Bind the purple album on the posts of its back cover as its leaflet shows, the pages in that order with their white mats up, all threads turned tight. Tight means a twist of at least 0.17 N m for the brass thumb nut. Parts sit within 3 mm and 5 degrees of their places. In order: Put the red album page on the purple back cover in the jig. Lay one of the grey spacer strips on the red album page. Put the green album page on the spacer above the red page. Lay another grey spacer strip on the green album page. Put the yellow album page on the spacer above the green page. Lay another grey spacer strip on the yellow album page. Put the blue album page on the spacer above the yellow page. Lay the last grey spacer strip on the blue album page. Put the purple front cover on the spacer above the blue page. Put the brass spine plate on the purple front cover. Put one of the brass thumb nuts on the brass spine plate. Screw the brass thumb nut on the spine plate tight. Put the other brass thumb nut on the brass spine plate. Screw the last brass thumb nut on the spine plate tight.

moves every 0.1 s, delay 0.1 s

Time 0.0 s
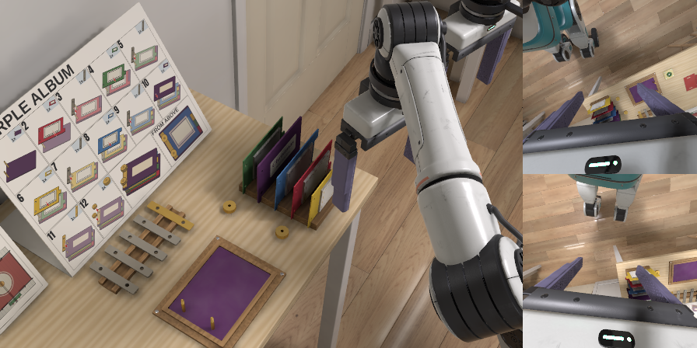C551 R580705462500600500421500439128e648649493 L540693408500600500421500439128e551643336

hold
B505500504
B516500515
B531501529
L498501501 B544502540
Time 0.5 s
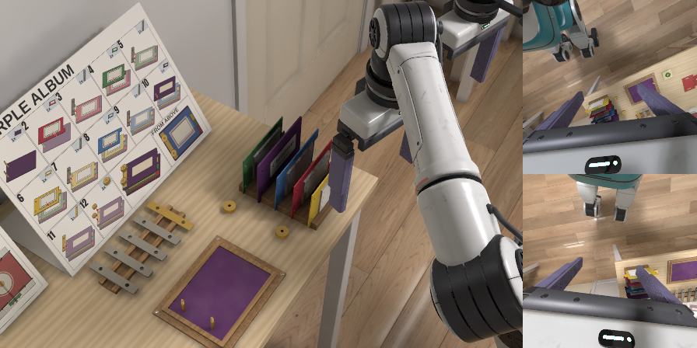C551 R574705464500600500424500435128e640649498 L536693408500600500424500435128e550643337

B553502548
B556502552
R499500499 B554502550
L500500499 B547502544
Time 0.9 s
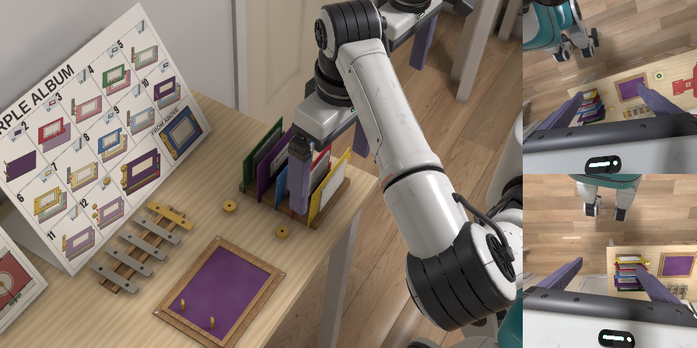C551 R549705469500600500434500425128e609649513 L520693409500600500434500425128e545643340

R501500499 B536502534
B522501521
L502499500
R502499500
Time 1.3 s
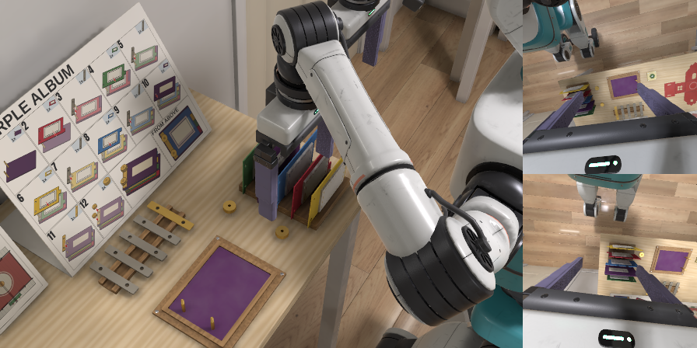C551 R536705470500600500440500420128e594649518 L512693408500600500440500420128e542643341

hold
hold
hold
hold
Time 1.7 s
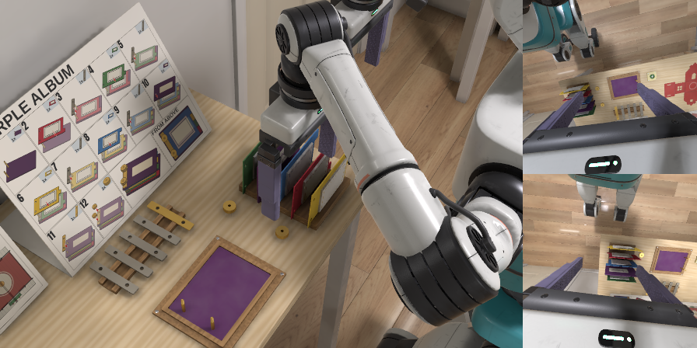C551 R538705470500600500440500420128e595649518 L513693408500600500440500420128e542643341

L500500500
hold
hold
hold
hold
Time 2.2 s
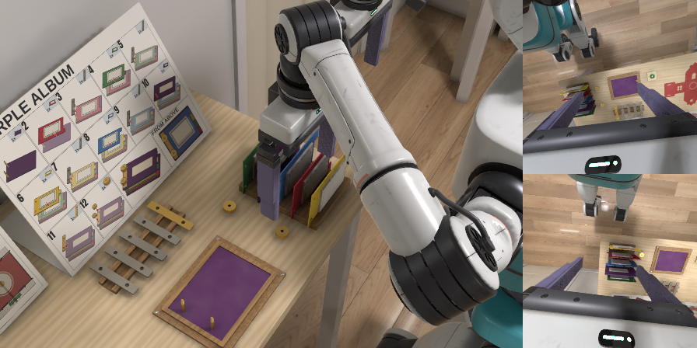C551 R537705470500600500440500420128e595649518 L513693408500600500440500420128e542643341

L500500501501500500500
L501501503503499499500
L502502506505497498500e502503496
L502503509508496497500e504503495
L502502513510495497500e504505492
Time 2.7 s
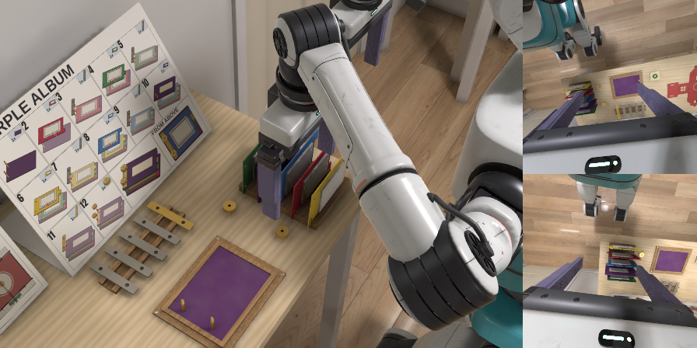C551 R537705470500600500440500420128e595649518 L513693410502600504441504419128e542643340

L503501516513494496500e503508490
L503500519516492494500e504510488
L503498522518490493500e504512487
L502495525520489492500e504514486
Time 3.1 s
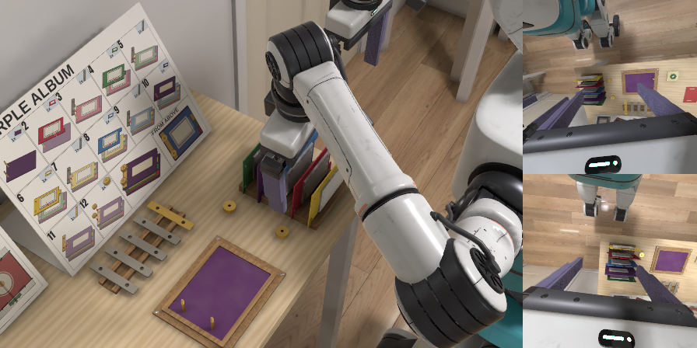C551 R537705470500600500440500420128e595649518 L515694418508596527452528417128e544648335

L501491528522488491500e504516486
L499486530524487489500e503518485
L496480530526485487500e502520485
L492475530528484484500e502522485
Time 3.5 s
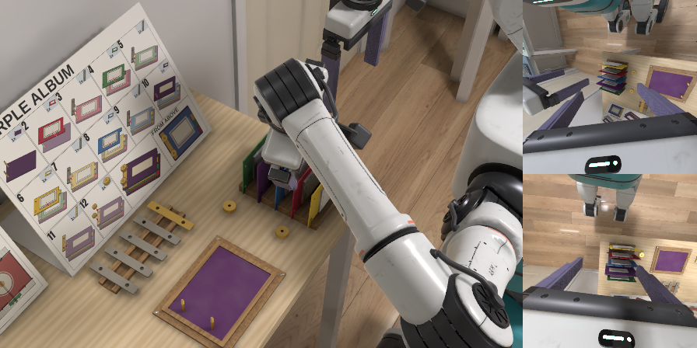C551 R537705470500600500440500420128e595649518 L515690429513582555472557423128e545653330

L488469528529483482500e501524486
L483465525529482480500e499525487
L478462521530482478500e498526488
L472461515530481475500e496528490
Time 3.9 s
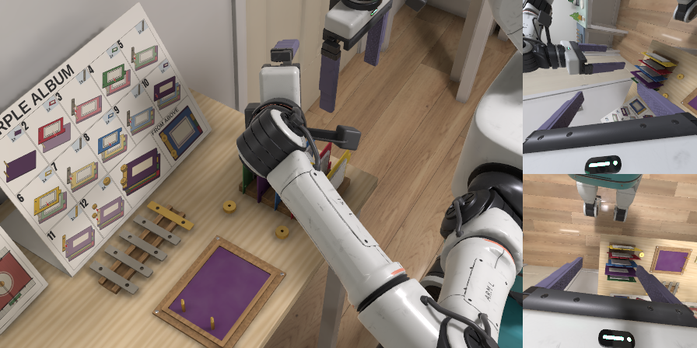C551 R537705470500600500440500420128e595649518 L509675442512541590515589457128e545666322

L465464510529481472500
L459469505528482469500
L454476501527482467500
L451481498525482466500
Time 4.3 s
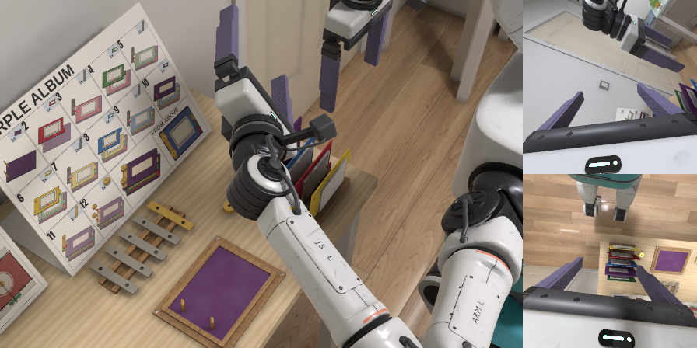C551 R537705470500600500440500420128e595649518 L493660446493498600561579506128e541678320

L451485496524483466500
L453487494522484467500
L456491493519485469500
L461498494516486469500
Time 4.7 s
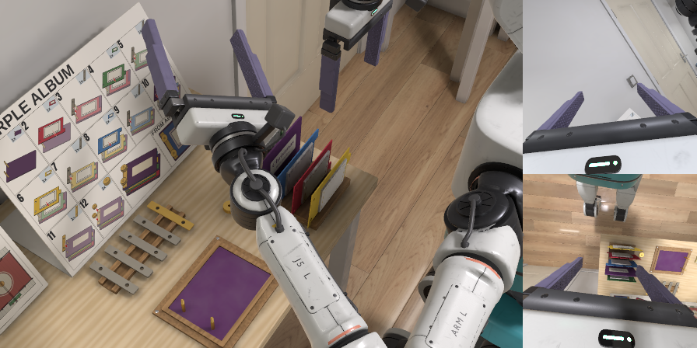C551 R537705470500600500440500420128e594649518 L474654445465478591584537541128e537686321

L467508497512487469500e480513511
L474520500508489468500e481511512
L484531505504491468500
L495539508500493468500
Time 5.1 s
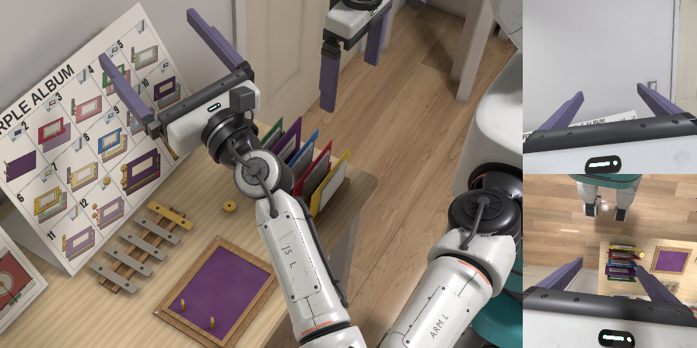C551 R537705470500600500440500420128e594649518 L460658444440486579580487559128e529691326

L505545510496495468500
L514549511493497469500e483502516
Re500498500 L520551509490498470500e484498515
L522552504488498470500e484496517
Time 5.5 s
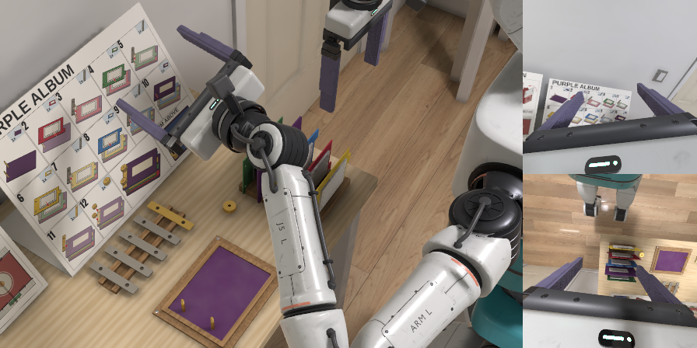C551 R537705470500600500440500420128e594648518 L462680449436527572557453567128e519693334

Re500500499 L518552499487496469500e482494520
L511551494486492467500e481491523
L504545489486488467500e481487525
L501537485486486470500e483486525
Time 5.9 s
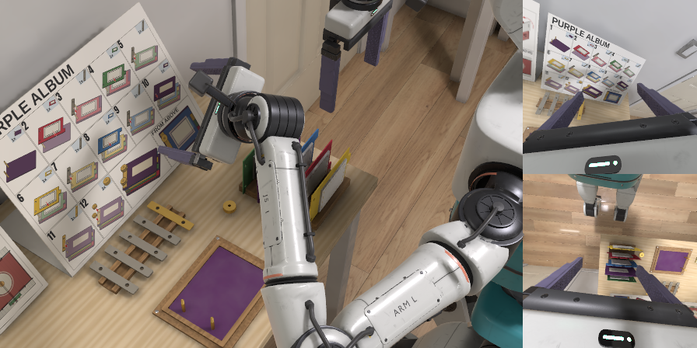C551 R537705470500600500440500420128e595649518 L469700448451562561531448579128e513691341

L502528482486486474500e487483522
L504520480486486477500e490482520
L506513479486486480500e492482519
L507507480487487483500e494482518
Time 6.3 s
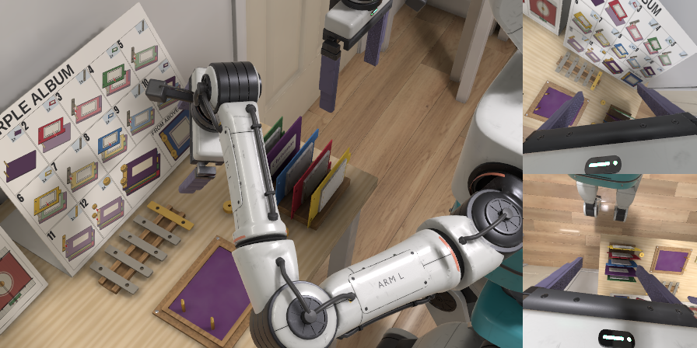C551 R537705470500600500440500420128e595648518 L470713441472589536493461592128e508683351

L507502481488489486500e496482516
L507498481489490488500e498483513
L506496483490490490500e499485511
L505494485492491492500e500487509
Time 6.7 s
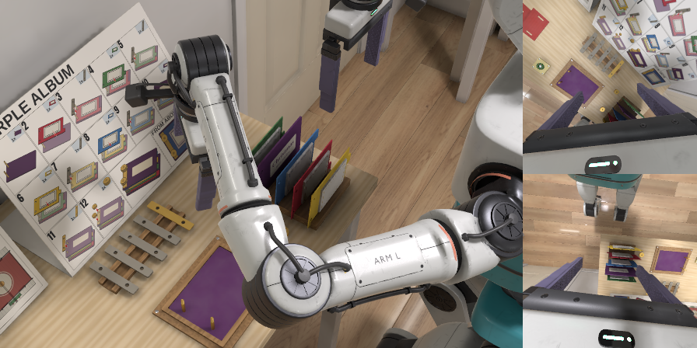C551 R537705470500600500440500420128e595649518 L473714431491599512467485593128e506674359

L505494488493493494500e500489508
L504494490494495495500e500491507
L503496493496496497500e500493505
L502498496498497498500
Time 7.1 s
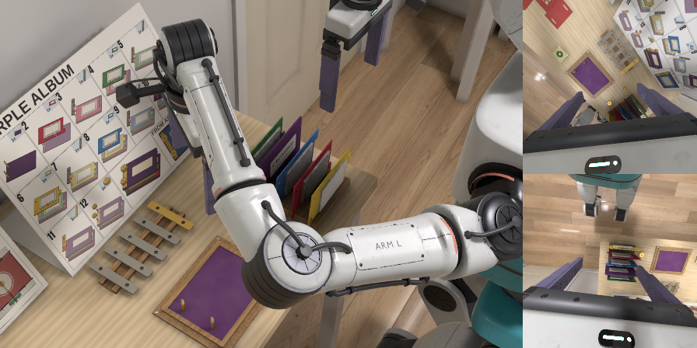C551 R537705470500600500440500420128e595649518 L475711426499600502457498591128e506670361

L501498498
L500499499499500500500
L500500500
hold
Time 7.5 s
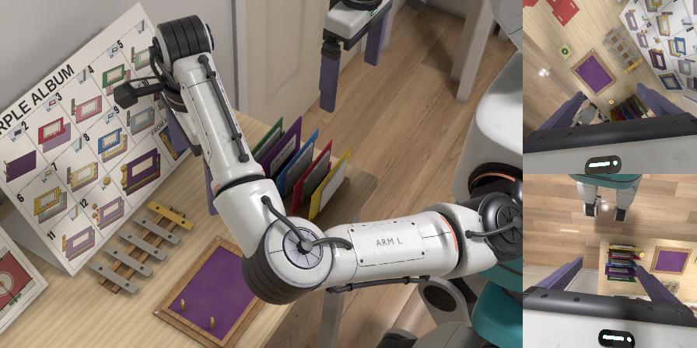C551 R537705470500600500440500420128e595649518 L476711425500600500456500590128e506670362

R500500500500500500460 L500500500500500500486
R498505499497507501460 L500500500
R496514498493517504460
R493523497489529505500
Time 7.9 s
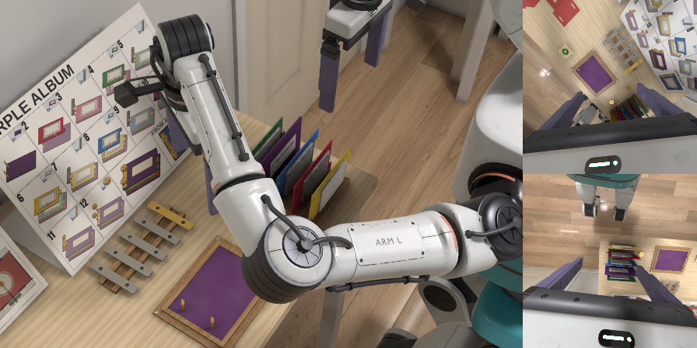C551 R537706470499600498436498423128e595649519 L476711425500600500456500590125e506670362

R490529495484540505460
R489531494480546502460
R489532495477548500460e515512528
R490533495477547497470e515511524
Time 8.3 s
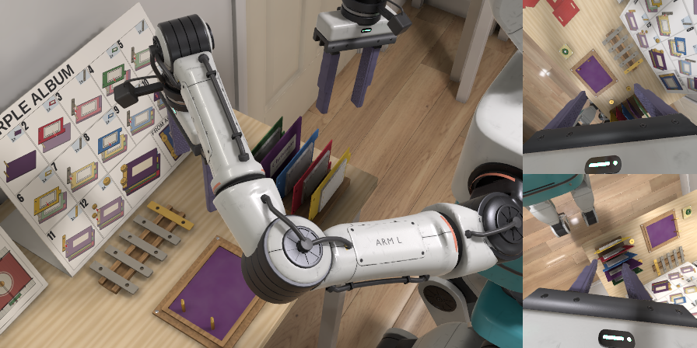C551 R533719468485596477404480481039e602655533 L476711425500600500456500590114e506670362

R493533496477546494500e513511520
R495529497480539492500e509510515
R497523498484529493500e505507509
R499515499490518495500
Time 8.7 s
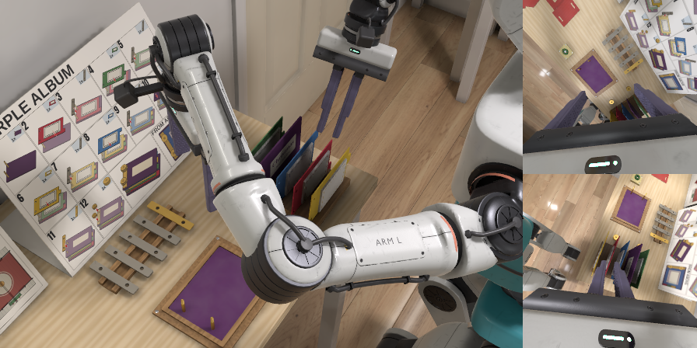C551 R530733466473588461412493546018e605659539 L476711425500600500456500590114e506670362

R500506500
hold
hold
R499508500501500501500
